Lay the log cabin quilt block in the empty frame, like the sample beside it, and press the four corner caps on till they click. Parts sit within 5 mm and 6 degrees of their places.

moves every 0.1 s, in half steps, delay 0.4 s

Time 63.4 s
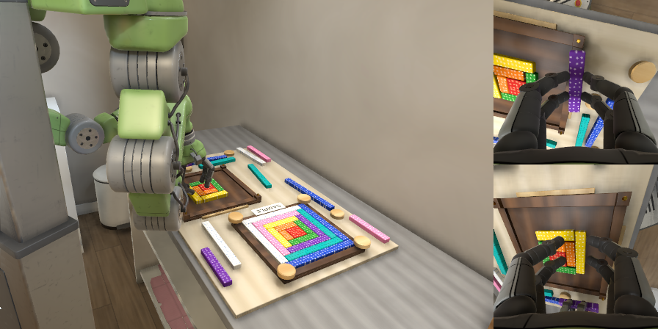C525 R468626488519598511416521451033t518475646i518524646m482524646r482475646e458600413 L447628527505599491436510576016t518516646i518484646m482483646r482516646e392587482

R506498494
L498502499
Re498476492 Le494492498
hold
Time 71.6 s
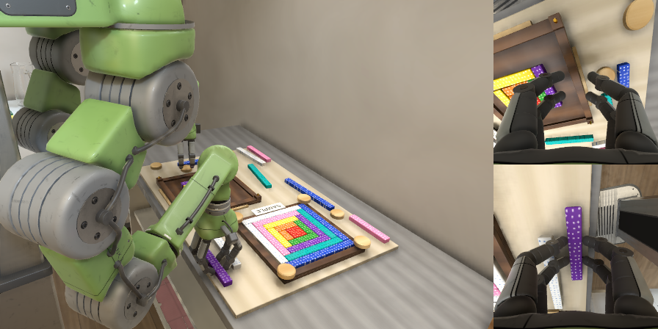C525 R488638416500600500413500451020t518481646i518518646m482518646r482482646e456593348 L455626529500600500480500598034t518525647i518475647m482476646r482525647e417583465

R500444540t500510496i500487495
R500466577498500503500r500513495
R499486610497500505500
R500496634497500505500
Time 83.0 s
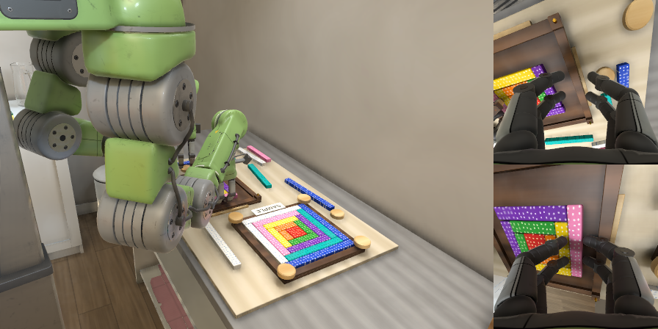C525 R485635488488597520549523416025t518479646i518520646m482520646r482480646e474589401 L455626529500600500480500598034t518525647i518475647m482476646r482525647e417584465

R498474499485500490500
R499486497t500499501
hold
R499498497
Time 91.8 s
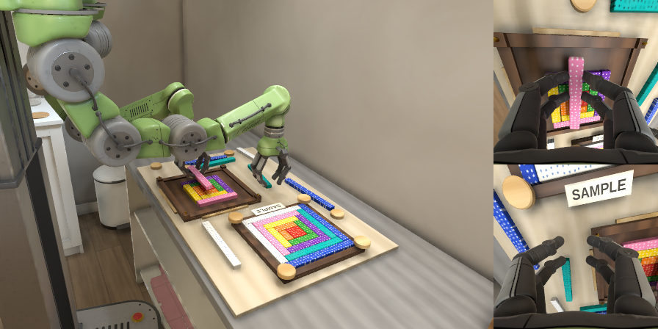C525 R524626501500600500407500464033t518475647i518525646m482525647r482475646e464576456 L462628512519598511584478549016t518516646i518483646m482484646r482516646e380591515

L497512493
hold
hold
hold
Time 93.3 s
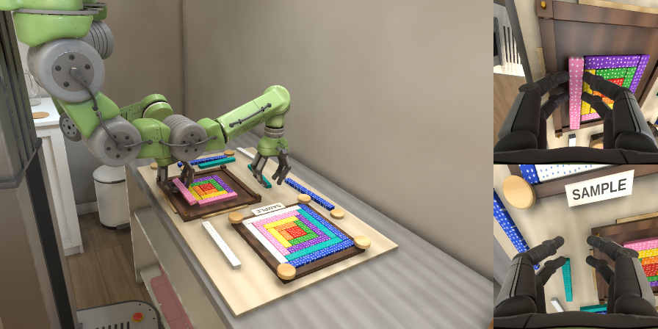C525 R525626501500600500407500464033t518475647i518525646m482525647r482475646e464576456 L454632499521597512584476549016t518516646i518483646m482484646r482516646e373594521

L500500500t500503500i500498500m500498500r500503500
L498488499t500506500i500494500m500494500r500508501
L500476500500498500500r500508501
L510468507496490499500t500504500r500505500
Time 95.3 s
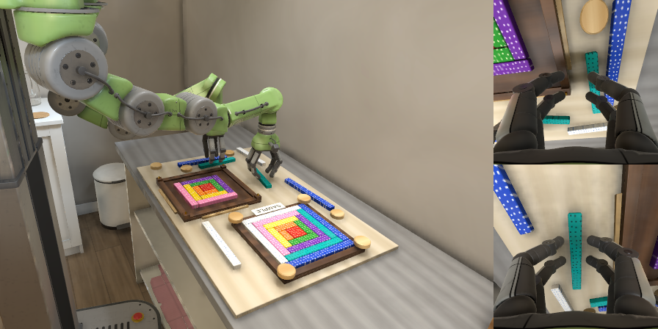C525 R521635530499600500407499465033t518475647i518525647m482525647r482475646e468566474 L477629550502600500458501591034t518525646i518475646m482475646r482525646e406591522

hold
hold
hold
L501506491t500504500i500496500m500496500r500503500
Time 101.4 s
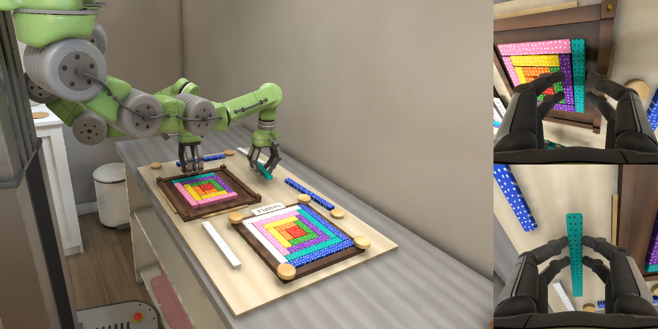C525 R521630530500600500407500464016t518484646i518516646m482517646r482484646e467567473 L462629521510597479461523589033t518525647i518475647m482475646r482525647e384593513

L571496621516574494500
L575496622516574494500
L582498619515572495500
R498498496 L584498616516572498500
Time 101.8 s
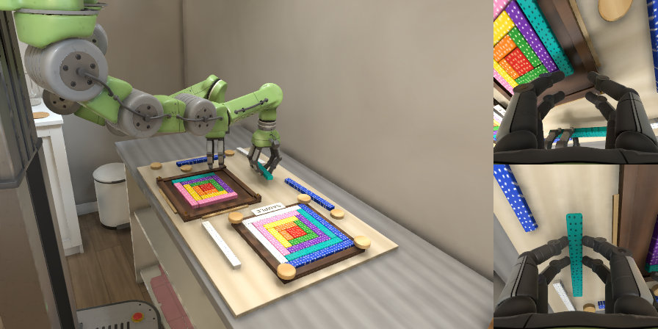C525 R521631530500600500407500464016t518484646i518516646m482517646r482484646e467567473 L482629538505599486506514599033t518525647i518475647m482475646r482525647e406587520

R496496495 L578502611514568500500
R487496487498498503500 L560514590513556499500
R473496475496496507500 L542524566508540498500
R450496455492492512500 L520528535507522497500
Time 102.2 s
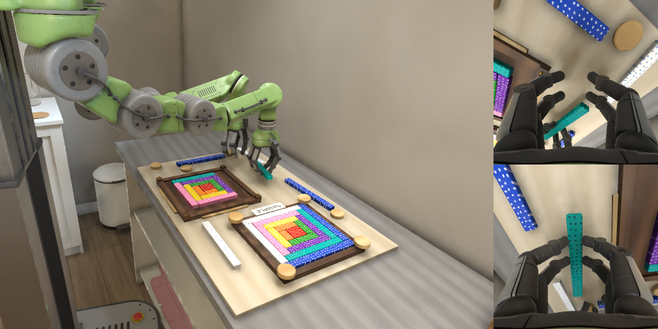C525 R521630530501600500407501464016t518484646i518516646m482517646r482484646e467567473 L496629559502600492549506587033t518525647i518475647m482475646r482525647e425579532

R430498439491488518500 L506524513
R419498430488486521500 L498516499502502497500
R420500428487486523500
R433504439490488519500
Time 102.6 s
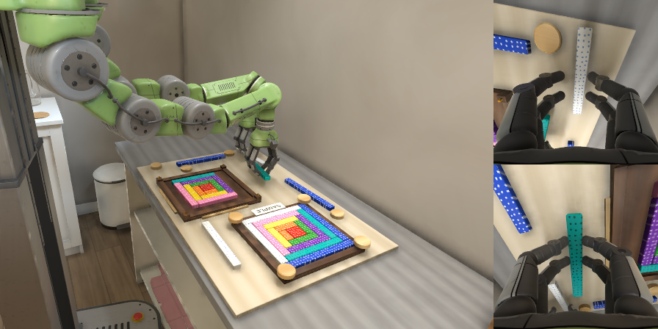C525 R519630528498600499407498463016t518484646i518516646m482517646r482484646e466569472 L509632579499600498579502561033t518525647i518475647m482475646r482525647e441570543

R450510455492490516500
R472508474495494511500e494490491 Le502502501
R488508490e501492498
Re502492501 L498498499e506492502
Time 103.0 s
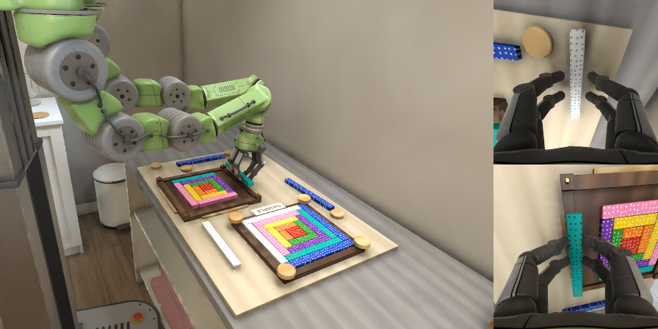C525 R502630513485598491412482455016t518484646i518516646m482517646r482484646e459575464 L510635580500600500582500558033t518525647i518475647m482475646r482525647e442571544

R498502496
hold
hold
hold
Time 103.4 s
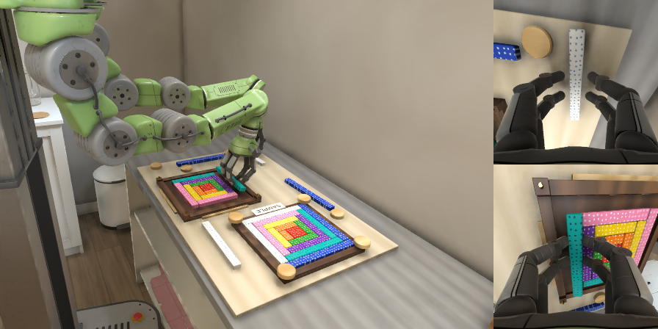C525 R497632509479597488415476453016t518484646i518516646m482517646r482484646e456574461 L510635581500600500581500558033t518525647i518475647m482475646r482525647e442572544

hold
R498506499t500505499i500493498m500493498r500508498 L499510497502500501500t500495500i500505500m500505500r500495500
R497512498t500501500i500499500m500499500r500501500 L498520496m500510500
R493512496t500499500i500501500m500501500r500499500 L499518494t500495500i500505500r500495500
R492506494t500499500i500501500m500502500r500499500 Lt500495500i500505500m500505500r500495500
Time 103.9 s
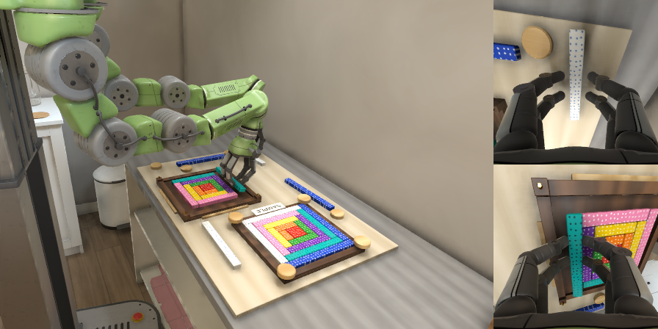C525 R497632509479597487415476453016t518484646i518516646m482517646r482484646e456574461 L510635581500600500581500558033t518525647i518475647m482475646r482525647e442571544

R493502496499500497500t500498499i500502499r500498499 Lt500495500i500505500m500503500r500495500
R496496495t500497500i500502500m500502500r500498500 Lt500497499i500504499m500504499r500496499
R498482496500500500500t500494500i500506500m500505500r500494500 Lt500494497i500510496m500511496r500490496
R501466496m500505500 L498494499t500490495i500516493m500517493r500484493
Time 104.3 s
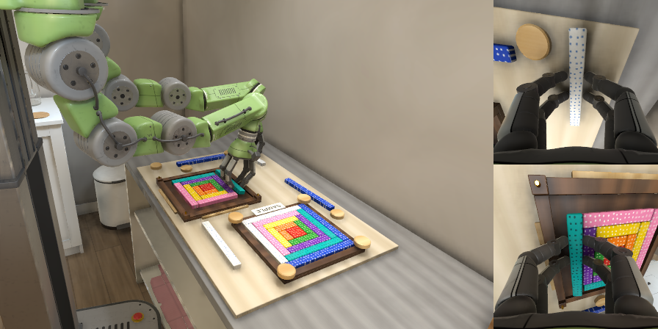C525 R497634509479597487415476453019t518482646i518518646m482518646r482483646e456576461 L510638580499600500581500558024t518520647i518480647m482482646r482520647e442572544

R505458482501500498500r500495500 L498478499
R509460461502500497500i500502500m500502500 L496460495i500514494
R521474425503500495500 L493450478502494501500
R531488396504500493500 L488452453502482501500
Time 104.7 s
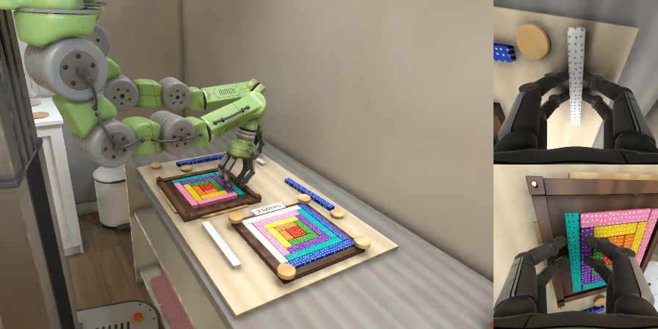C525 R496632509480597487415476453028t518477646i518522646m482522646r482479646e455576461 L510638580500600500581500558017t518517646i518483646m482484646r482517646e442572544

R538498374506500492500 L481468416503466502500i500513495
R540500366507500490500 L472488383505452503500
R540500366505500489500 L466498363508444503500
R542500367504500491500 L463500356508438503500
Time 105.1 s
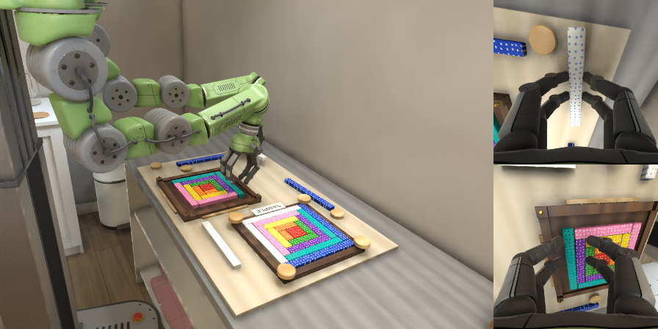C525 R500626499483598489414480452033t518475646i518524646m482524646r482475646e454573455 L510631578500600501580500560016t518516646i518484646m482484646r482517646e441570543

R542498367504500491500 L463500353506436502500
R542500367505500489500 L463502353507436500500
R541500369505498489500 L464502352507438500500
R538500377504500491500 L464502352507438500500
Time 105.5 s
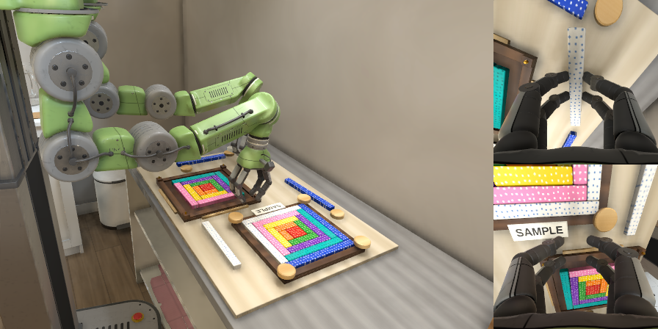C525 R508626472490599494413488452033t518475646i518524646m482524646r482475646e449576440 L504628555498600505555497583016t518516646i518484646m482484646r482517646e433576531

R530498400503500492500 L464502352508436498500
R521500428502500494500 L464502352508436498500
R511500462 L463502356508438498500
R504498486 L466502363508442498500
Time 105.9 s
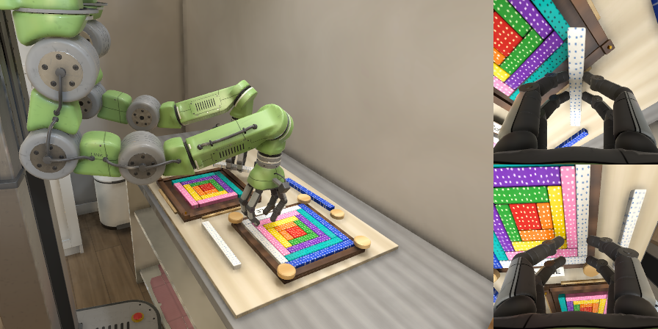C525 R517626446496600499413496451033t518475646i518524646m482524646r482475646e446579429 L497628525496599509514491599016t518516646i518484646m482484646r482517646e425582518

L470510389507452497500
L478516421504466498500
L487518458501482498500
Re496488499 L494512484500492500500e495470497
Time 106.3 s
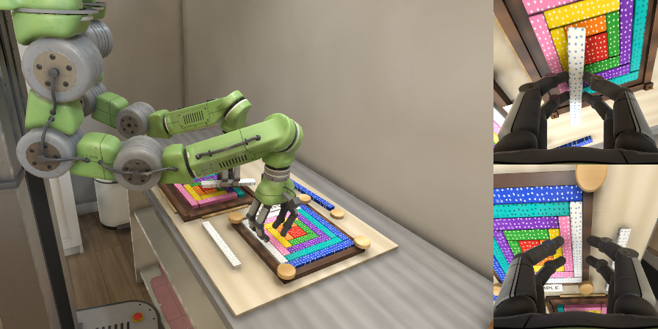C525 R521626433499600500413500451033t518475646i518524646m482524646r482475646e446579424 L490628496493599514470485594016t518516646i518484646m482484646r482517646e421584507

L497508498
L497502501498500499500
hold
hold
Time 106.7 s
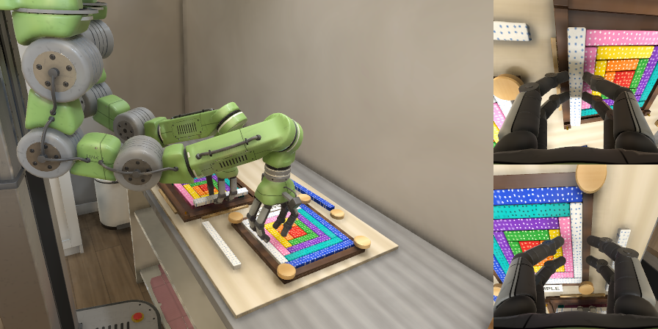C525 R521626433500600500413500451033t518475646i518524646m482524646r482475646e446579424 L486631481491598516451482586016t518516646i518484646m482484646r482517646e422586501

hold
hold
L499498502
R498498503 L498498503
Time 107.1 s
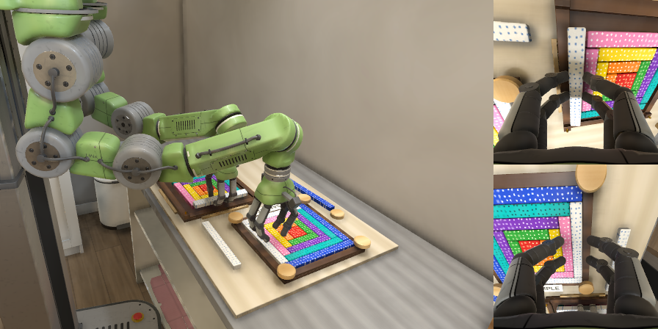C525 R521626433500600500413500451033t518475646i518524646m482524646r482475646e446578424 L486632481491598515451482585016t518516646i518484646m482484646r482517646e421582501

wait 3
L499506502t500496499i500507498m500508497r500493498
L498512503500502500500t500501500i500501500m500501500r500499500
L496512507i500499500m500499500r500501500
L494508506t500501500i500498500m500498500r500501500
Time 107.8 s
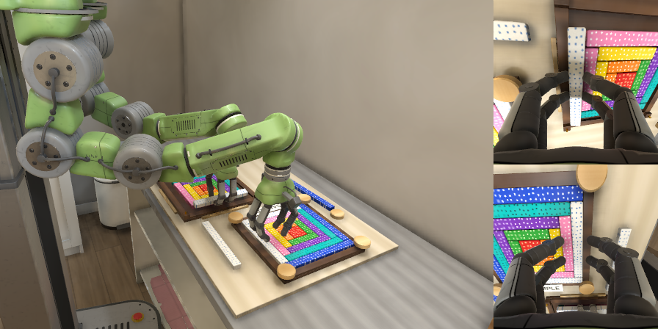C525 R521626433500600500413500451033t518475646i518524646m482524646r482475646e446578424 L486632482491598515451482585016t518516646i518484646m482484646r482517646e421582501

Lt500501500i500498500m500498500r500502500
L496500502498500499500t500503500i500497500m500498500r500503500
L496488502493500496500t500509500i500492500m500491500r500510500
L498474503487500494500t500509500i500491500m500490500r500513500
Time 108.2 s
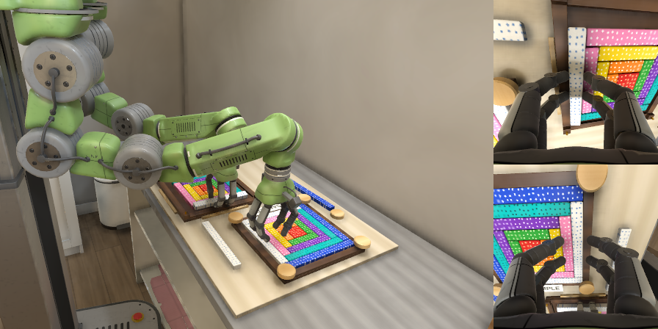C525 R521626433500600500413500451033t518475646i518524646m482524646r482475646e446578424 L486634482491598515452482586020t518518646i518482646m482483646r482518647e421583501

L498464503484500492500r500509500
L496460502482500491500r500503500
L496466502485500490500i500498500
L498476503490500493500
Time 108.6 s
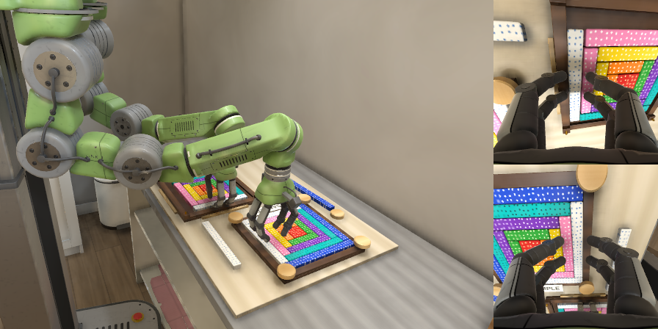C525 R521626433500600500413500451033t518475646i518524646m482524646r482475646e446579424 L486634482492599514452484586027t518522646i518479646m482479646r482522646e420584502

L497488501495500497500
Lt500501500
hold
hold
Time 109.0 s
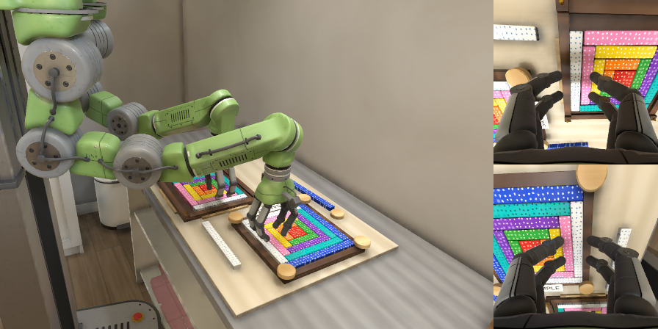C525 R521626433500600500413500451033t518475646i518524646m482524646r482475646e446578424 L486626483500600501451499587041t518528646i518472646m482471647r482530646e416584505

B500500501
B500496508
B500489522
B500481539
B501475554
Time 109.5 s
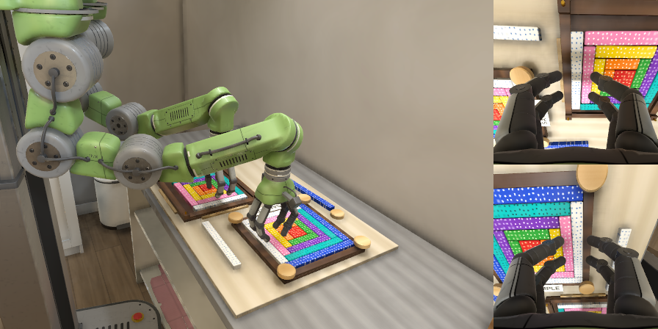C525 R521626433500600500413500451033t518475646i518524646m482524646r482475646e446578424 L486625482500600500451500587042t518529646i518471646m482471647r482530646e415584506

B501470565
B502466571
L500500500 B502465574
B502466573
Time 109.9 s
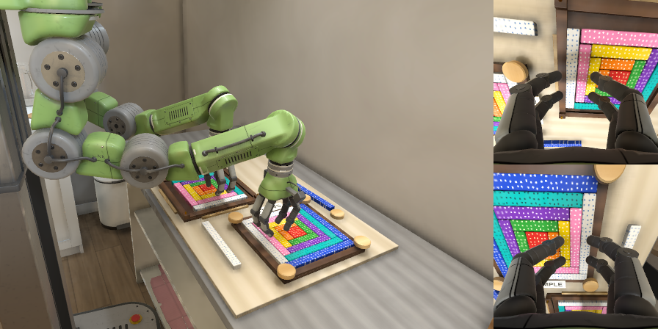C525 R524626439500600500417500445033t518475646i518524646m482524646r482475646e449578424 L485625486500600500445500583042t518529646i518471646m482471647r482530646e414584504

B502469568
R496498502 B501473558
B501479545
B500486529
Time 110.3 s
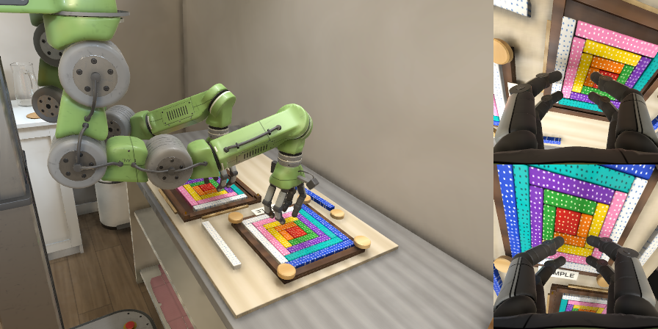C525 R531626455500600500429500429033t518475646i518524646m482524646r482475646e460578425 L484625493500600500429500571042t518529646i518471646m482471647r482530646e410584497

B500494513
hold
hold
hold
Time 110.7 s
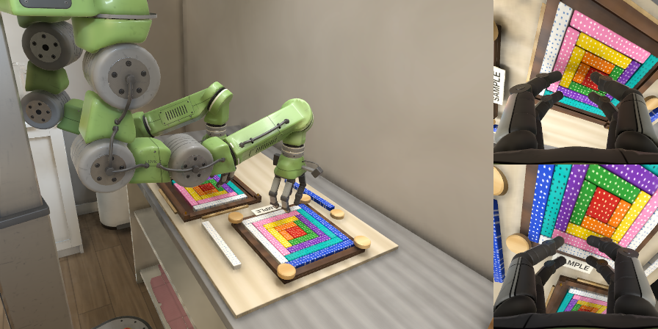C525 R534626468500600500441499419033t518475646i518524646m482524646r482475646e469578428 L482625498500600500419500559042t518529646i518471646m482471647r482530646e408584490

hold
hold
R483498493500504500500 L490498515500504500500t500498500i500502500m500503500r500498500
R461498494498508499500 L479498539500508500500t500499500
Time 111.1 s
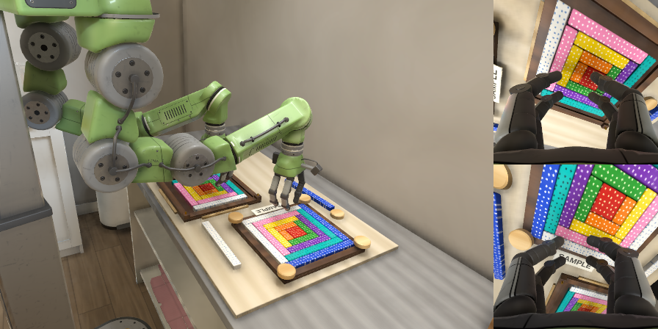C525 R534626469500600500442500418033t518475646i518524646m482524646r482475646e470578429 L481625499500600500418500558042t518529646i518471646m482471647r482530646e407584489

R429498506498514499500 L462498573500514500500t500495499i500508498m500508498r500492498
R404498515498520499500e444522480 L447500602500520500500t500497500i500503500m500502500r500497500
R392500501497526498500e433526468 L438500622500524500500t500497500i500505499m500505499r500495499
R389500475497528498500 L437500631500526500500t500500501i500499501m500498501r500501501
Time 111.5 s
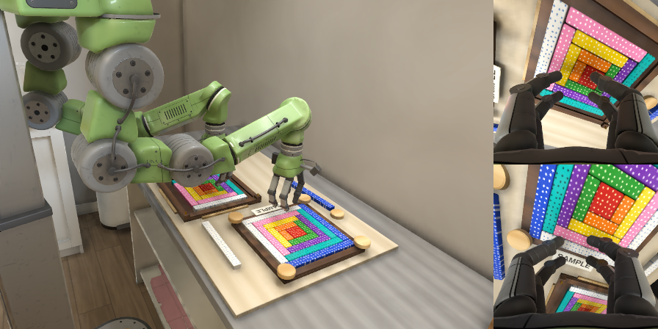C525 R533626468500600500441500419033t518475646i518524646m482524646r482475646e470579428 L480625501500600500419500559040t518528646i518472646m482473647r482529646e407584489

R396500443497528498500e420516435 L436498633502526501500t500498500i500503500m500503500r500497500
R404502420497528501500e417514426 L436498633502526501500t500500501i500498501m500498501r500502501
R409504409497528501500e415508422 L437498631502526501500
R414506412496526499500e416504423 L441498626503524499500t500501500
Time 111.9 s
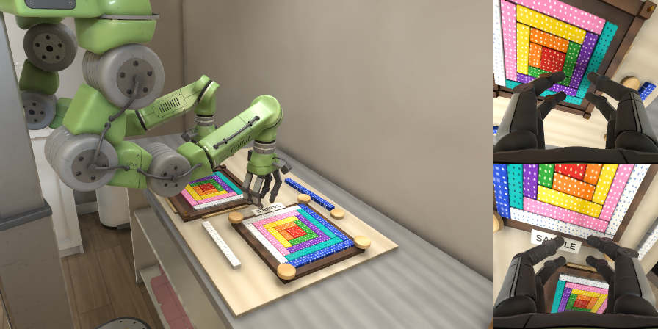C525 R514626469502600498429500429033t518475646i518524646m482524646r482475646e458583423 L470625522500600499429501570032t518525646i518477645m482477646r482524646e402583494

R429522429496522499500 L450502601503520499500r500501500
R448538449497516501500 L464502572502514501500m500499500
R472544470 L481502540502508501500
R488540485 L492504516
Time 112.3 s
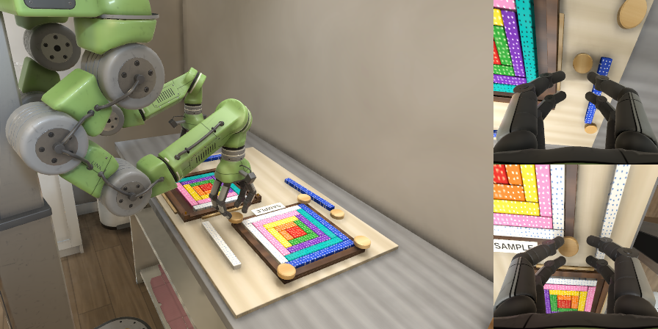C525 R495626453503600497417501444033t518475646i518524646m482524646r482475646e440586408 L457625549500600499443501582033t518525647i518476646m482476647r482525646e399580501

R498524496 L499502502
hold
hold
hold
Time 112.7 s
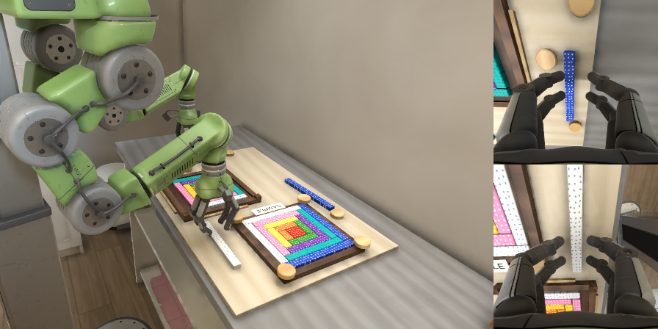C525 R486633445503600495412501452033t518475646i518524646m482524646r482475646e429589397 L451626562500600499450501587033t518525646i518476646m482475647r482525646e400579507

R498512499498502499500t500502500i500498500m500498500r500502500
R497522501t500507500i500492500m500492500r500507500
R499518502t500501500i500499500m500499500r500501500
Rt500504499i500493498m500493498r500507498
Rt500503500i500497500m500497500r500503500
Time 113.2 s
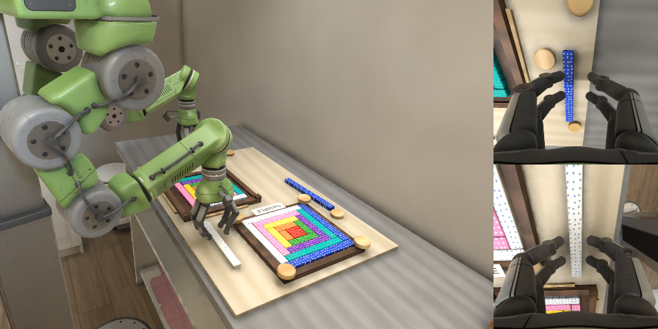C525 R486635445503600495412500452033t518475646i518524646m482524646r482475646e429591397 L451626562500600500450500587033t518525646i518475646m482475647r482525646e399579507

Rr500503501
Rt500503501i500498501m500498501r500502501
R498496499t500499500i500500501m500499500r500501500
R498482499t500503499i500494498m500494498r500506498
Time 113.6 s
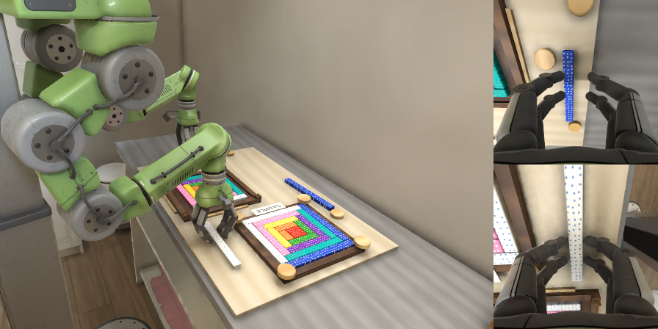C525 R486638445503600494412500453025t518479646i518520646m482520646r482479646e429592397 L451626562500600500450500587033t518525646i518475646m482475647r482525646e400579507

R497464501t500508496i500488495m500488495r500512495e505494503 Le500498500
R488452511501500498500t500511496i500484494m500484494r500516494
R476452530502500497500i500487494
R457470558503498495500i500488495
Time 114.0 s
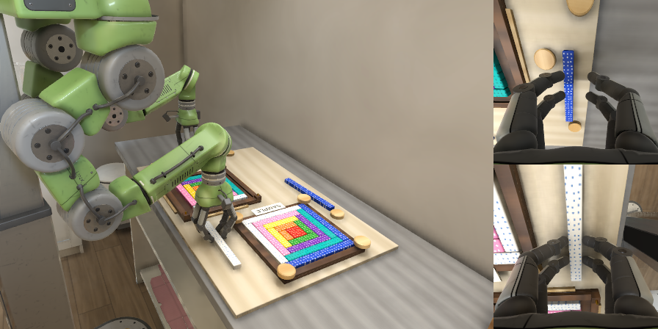C525 R486638445503600494412500453019t518482647i518517647m482518647r482482647e429592397 L451626562500600500450500587033t518525646i518475646m482475647r482525646e400579507

R442488581504498493500
R429500597504498493500i500491496
R423500605507498493500t500504498
R420500610507498493500e544508553
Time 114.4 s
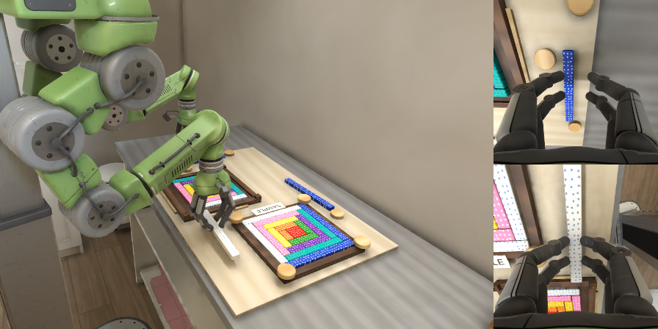C525 R484631447504600495412501453014t518484645i518514645m482516646r482483646e431590397 L451626562500600500450500587033t518525646i518475646m482475647r482525646e399579507

R420500607507498493500e531490566 Le500498500
R420500607507498493500
R426502602507500493500
R440508583506500494500
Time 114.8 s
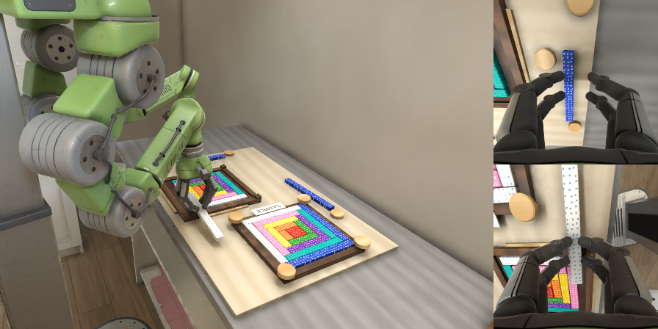C525 R470628467510599498413508451007t519488644i518511644m482515646r482483646e441593399 L451626562500600500450500587033t518525646i518475646m482475647r482525646e399579507

R456512560505498496500
R475514531
R491512511
R500508500
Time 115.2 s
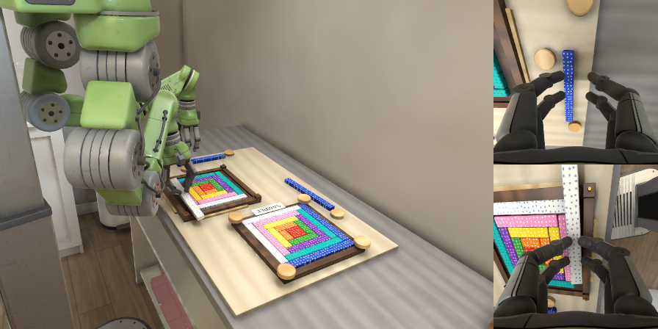C525 R455629488516599501414515451007t519488644i518511644m482515646r482483646e445592415 L451626562500600500450500587033t518525646i518475646m482475647r482525646e399579507

hold
hold
hold
hold
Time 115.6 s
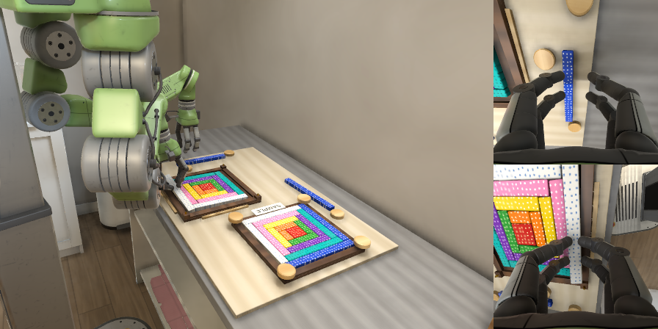C525 R449631497519598503415517451007t519488644i518511644m482515646r482483646e444594422 L451626562500600500450500587033t518525646i518475646m482475647r482525646e399579507

hold
R499500497
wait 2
R503508495503500499500t500502499i500495498m500493497r500508497
R506514492504500501500t500501500i500500501m500499500r500501500
R509514494t500499500i500501500m500501500r500499500
R509510497t500498500i500502500m500502500r500499500
